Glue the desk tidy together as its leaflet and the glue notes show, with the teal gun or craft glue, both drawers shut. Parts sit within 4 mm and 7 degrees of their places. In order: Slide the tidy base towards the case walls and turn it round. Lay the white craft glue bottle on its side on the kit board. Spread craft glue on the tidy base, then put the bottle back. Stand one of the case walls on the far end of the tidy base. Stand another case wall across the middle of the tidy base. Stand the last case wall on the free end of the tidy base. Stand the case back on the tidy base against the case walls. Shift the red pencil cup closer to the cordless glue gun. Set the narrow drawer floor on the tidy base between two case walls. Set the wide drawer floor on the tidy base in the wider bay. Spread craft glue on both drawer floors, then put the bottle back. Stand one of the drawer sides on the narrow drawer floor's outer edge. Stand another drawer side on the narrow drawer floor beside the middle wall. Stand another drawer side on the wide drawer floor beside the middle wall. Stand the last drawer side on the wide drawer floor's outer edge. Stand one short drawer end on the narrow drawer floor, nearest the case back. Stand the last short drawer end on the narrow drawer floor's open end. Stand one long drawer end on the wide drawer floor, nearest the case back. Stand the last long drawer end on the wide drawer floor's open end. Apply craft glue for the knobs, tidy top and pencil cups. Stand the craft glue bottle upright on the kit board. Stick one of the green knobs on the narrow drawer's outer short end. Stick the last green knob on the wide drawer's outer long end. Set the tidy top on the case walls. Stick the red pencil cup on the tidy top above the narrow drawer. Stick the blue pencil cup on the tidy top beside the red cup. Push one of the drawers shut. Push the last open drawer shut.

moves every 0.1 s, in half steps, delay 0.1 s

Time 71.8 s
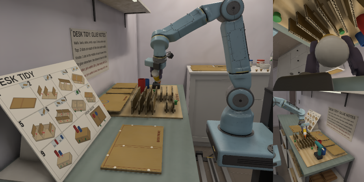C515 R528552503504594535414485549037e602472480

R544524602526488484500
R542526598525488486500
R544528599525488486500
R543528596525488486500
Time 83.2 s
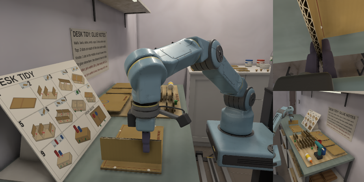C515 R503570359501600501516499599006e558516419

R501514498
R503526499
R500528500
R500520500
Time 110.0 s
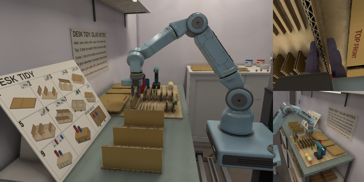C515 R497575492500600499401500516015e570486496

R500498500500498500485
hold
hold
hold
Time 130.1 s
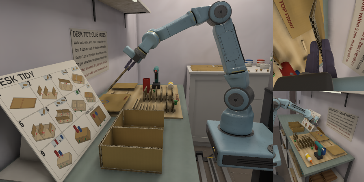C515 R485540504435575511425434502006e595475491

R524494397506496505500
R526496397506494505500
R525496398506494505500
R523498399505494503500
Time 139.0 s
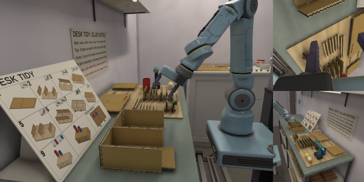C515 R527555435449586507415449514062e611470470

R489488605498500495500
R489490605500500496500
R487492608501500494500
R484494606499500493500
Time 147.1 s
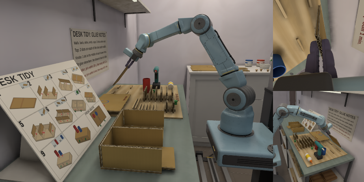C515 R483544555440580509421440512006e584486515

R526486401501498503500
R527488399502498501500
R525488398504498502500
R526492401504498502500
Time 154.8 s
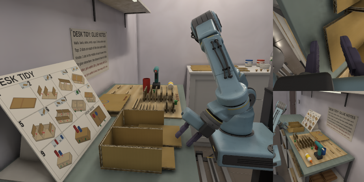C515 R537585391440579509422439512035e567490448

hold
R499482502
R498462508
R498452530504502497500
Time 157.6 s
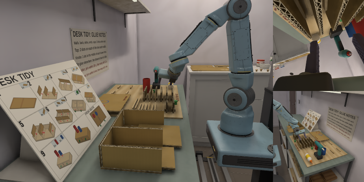C515 R544564521492574566402482508054e609471480

R527502601515506488500
R529502601515504488500e486506545
R532504600517504489500
R534508601516506490500
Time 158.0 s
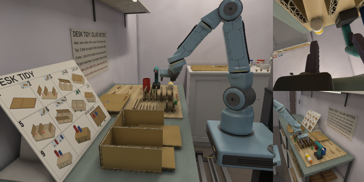C515 R551565544501567574401490511054e606472488

R533508598514506489500
R532510591513504489500
R529512580512504490500
R523514561510502494500
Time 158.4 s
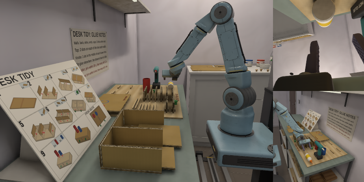C515 R559567565510559580401498514054e603474499

R512514538506500496500
R507510517
R502504505503500499500
hold
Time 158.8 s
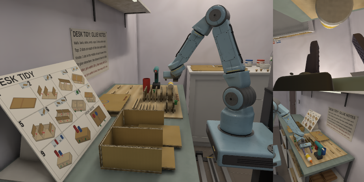C515 R562570572512555582401500515054e600477505

R498500499
R498504499
R498518499
R497536501
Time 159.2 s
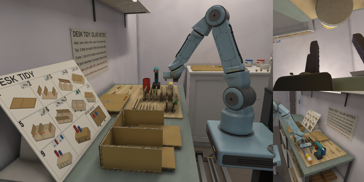C515 R562571572512555583401500515054e600477505

R497546501e476522542
R496546500
R493536501
R488524501
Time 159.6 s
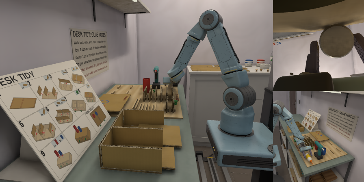C515 R561580572512555583401500515054e595481513

R493512501
R497504501
hold
R500500500500502500481
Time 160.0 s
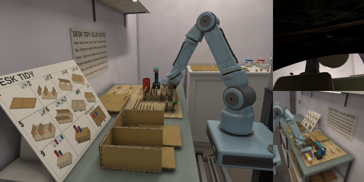C515 R560582572512555583401500515054e592483516

hold
hold
hold
R500500500500500500496
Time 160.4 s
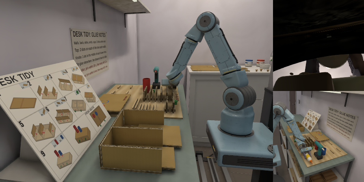C515 R560582572513555583401500516037e592483516

hold
hold
R498480495499500502500
R497462485496502503500
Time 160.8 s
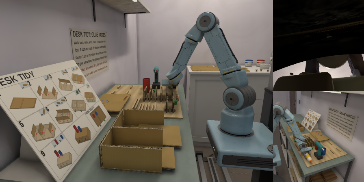C515 R560582572513555582401500516037e592483516

R494452459495506504500
R491454435492512507500
R488458413488516510500
R487466403488518510500
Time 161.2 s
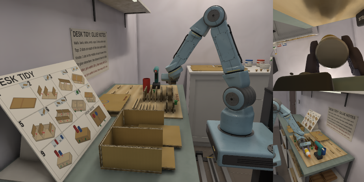C515 R558572561515560579402496522037e597477505

R486474401488518510500
R485478398486518511500
R484480395485518512500
R484484395486518511500
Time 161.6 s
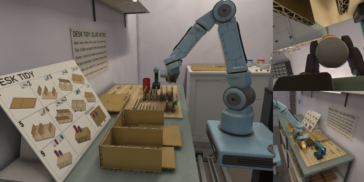C515 R555566539520568570407491535037e601473492

R484488395486520511500
R484488395487520511500
R485488393487520511500e504498484
R483490392486520511500
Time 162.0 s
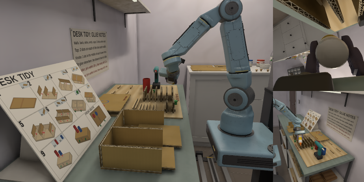C515 R551563516523576560413487548037e603472485

R484492395486520511500
R483492392485518512500
R483492392485518512500
R482492394486520511500
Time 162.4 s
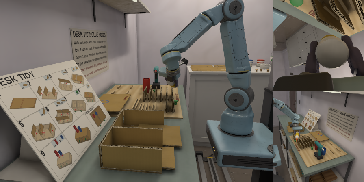C515 R547561493523584549422486561037e603472482

R482492394487520511500
R483494392487520511500
R483494392486518511500
R482496394486518511500e465510502
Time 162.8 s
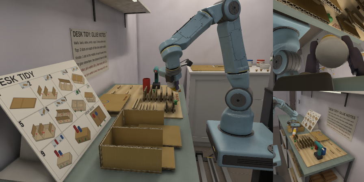C515 R544559469522590537433486573037e598473481

R482496394486518511500e461512502
R481496393485520512500e457512496
R482494392485520512500
R482496394487518511500
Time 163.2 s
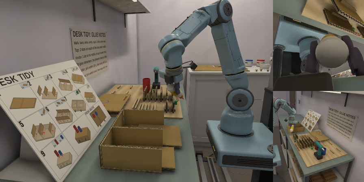C515 R540558446518595524445489583037e590475480

R482496392487518511500
R481496393485520512500
R481496393485520512500
R481498393486518511500
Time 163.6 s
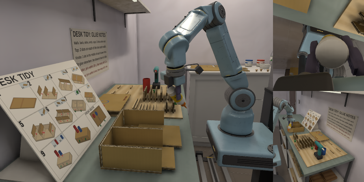C515 R536557423512598512458494591037e581478476

R482498399487518511500
R484498413488516510500
R487498433491512509500e473518475
R490500454495508506500
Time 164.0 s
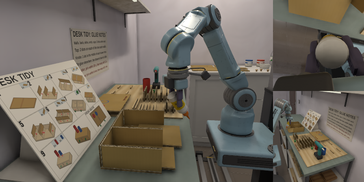C515 R532556402506600503470499595037e573482467

R496500478496504503500
hold
hold
hold
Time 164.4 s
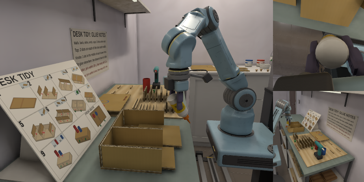C515 R531556398504600501473501596037e571484465

R496500498500506504500
R492498494501510512500
R490498488502516517500
R489500486502520521500
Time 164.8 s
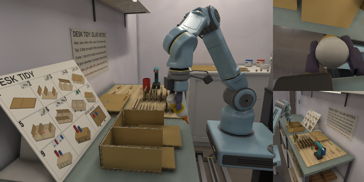C515 R530556397499600501478499598037e572484464

R488502485501522525500
R489502483502524526500
R489502481502524526500
R489502481502524526500
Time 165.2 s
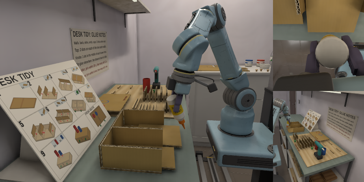C515 R527557393481598505496494600037e576482460

R490502484503522524500
R492502485502520521500
R495504488501514516500
R499508493502508510500
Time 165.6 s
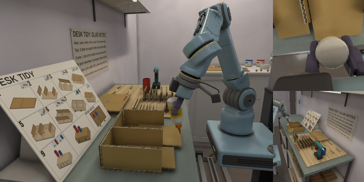C515 R525558390466593511513493599037e578482454

R501516498500504504500
R504522500
R504516502500500500500
hold
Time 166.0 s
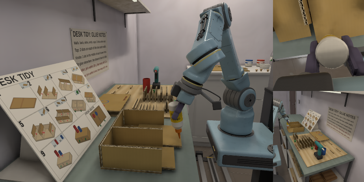C515 R526562389463592512516494599037e578483452

hold
R500500500500500500490
hold
hold
R500498500
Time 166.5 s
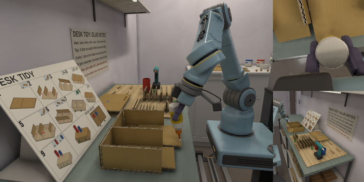C515 R526562389463592512516493599037e578483452

R500498500500500500506
hold
R500498500
R499490506502500501500
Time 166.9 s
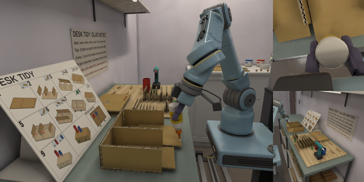C515 R526562389463592512516493599037e578483452

R501484516504500500500
R504488536507500499500
R507496553510500498500
R507502560513500497500
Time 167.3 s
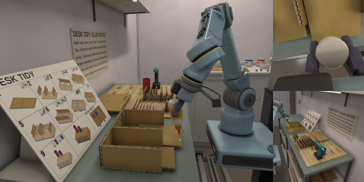C515 R526560393463592515515491598037e580481453

R507506556511500497500
R508512538507502499500
R507516517
R504512505
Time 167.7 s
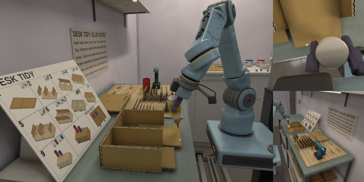C515 R528561404464591521516484597037e584479457

hold
hold
R500500500500498500490
hold
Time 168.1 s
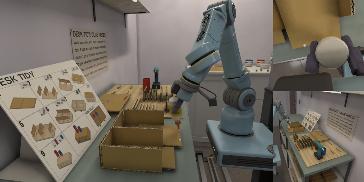C515 R529562405464591522516483597037e584479457

hold
hold
R500500500501500498506
hold
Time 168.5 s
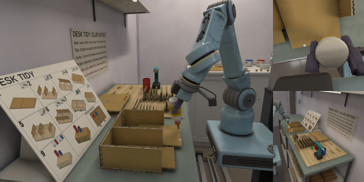C515 R528562405464591521515483597037e584479457

R498498499
R496490500502500501500
R487484503506502501500
R480490508514502498500
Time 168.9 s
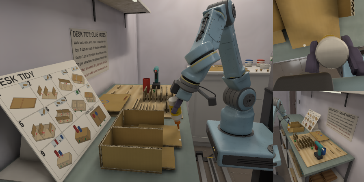C515 R528562405465591522515482597037e584479457

R473502513520500497500
R469510516522500496500
R474510516521500498500
R486516515514500498500
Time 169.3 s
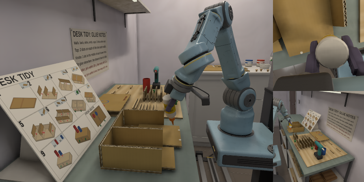C515 R523561408467588534515470594037e579482454

R496518512507500499500
R500512509
hold
R500500500
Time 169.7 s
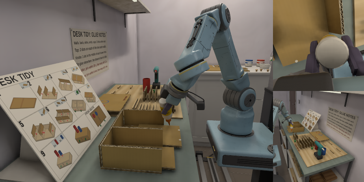C515 R521565410468586540514462592037e577484452

R501500498500500500490
hold
hold
hold
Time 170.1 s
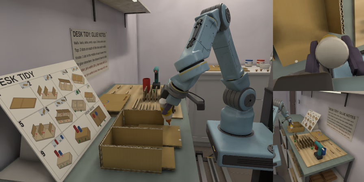C515 R521565410468586540514463592037e577484452

R500500500500500500506
hold
R498498499
R492490498
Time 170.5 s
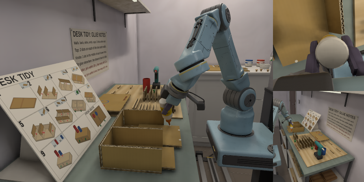C515 R521565410468586540514463592037e577484452

R481484497
R463488501
R445496506e470516502
R435500509e462520503
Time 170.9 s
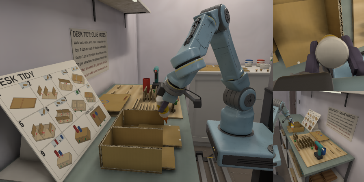C515 R515562410468586540514462592037e573486452

R432498510
R442500508
R458504508
R478510507
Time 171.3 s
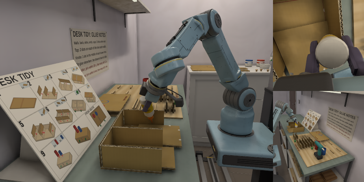C515 R503563412468586540514462592037e567489451

R494514508
R502510505
hold
hold
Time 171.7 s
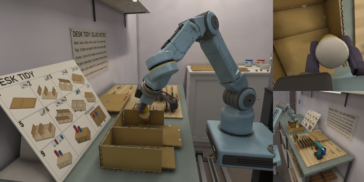C515 R500565413468586540514463592037e565490452

hold
hold
R500498500500500500490
hold
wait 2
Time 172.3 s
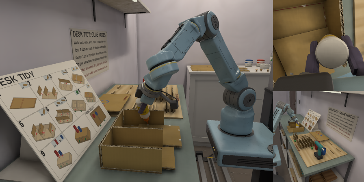C515 R500565413468586540514463592037e566490452

R500500500500500500506
hold
R498498499
R495490497497500501500
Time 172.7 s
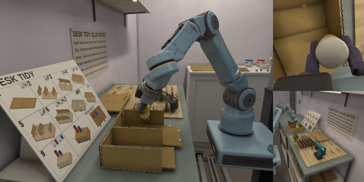C515 R500565413468586540514463592037e566490452

R490482493495500502500
R483482494487500503500
R478486495483500502500
R474488498479500502500
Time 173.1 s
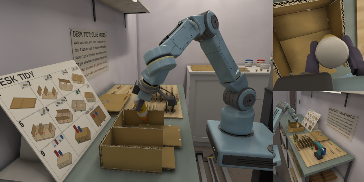C515 R497562412466588534515469594037e566490453

R473490495476500503500
R476494499478500504500
R482498500485500503500
R493508501490500502500
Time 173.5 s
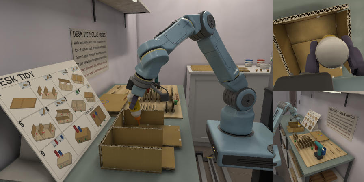C515 R492560412464591520516485598037e565489458

R500516500
R502512501
hold
hold
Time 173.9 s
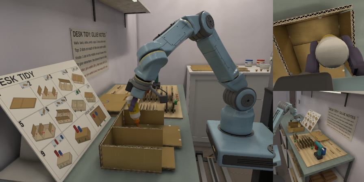C515 R491562412464592517516488598037e564489460

R500498500500500500490
hold
R500500500500500500506
hold
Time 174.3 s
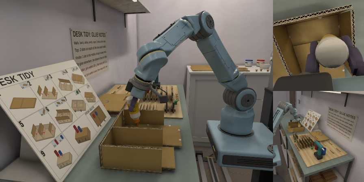C515 R491562412464592517516489598037e564489460

R500498500
R496488494497500501500
R495480484493500501500
R495482470483500502500
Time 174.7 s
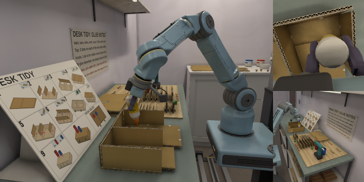C515 R491561411463592515516490598037e564489460

R494488459476500503500e491504513
R492494458476500503500
R492500462478500504500
R499508470483498502500
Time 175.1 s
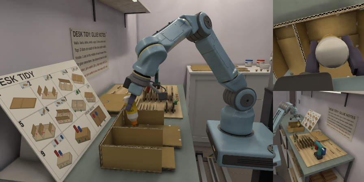C515 R489559403461592500517507598037e562490461

R504516484
R501514494497500501500
hold
hold
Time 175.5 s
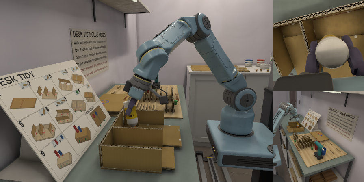C515 R489561399460591495516513598037e561491462

R500498500500500500490
hold
hold
hold
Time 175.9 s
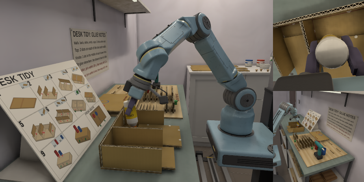C515 R489561399460591494516513598037e561491462

R502500501501500498506
hold
R500498500
R500490500497500501500
R502482501495500502500
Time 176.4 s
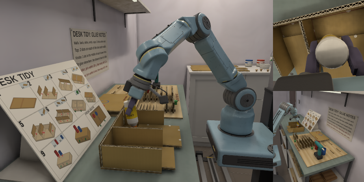C515 R489561399461592495516512598037e561491462

R509486500490500502500
R518494496483500502500
R524498492478500504500
R527498491476500503500
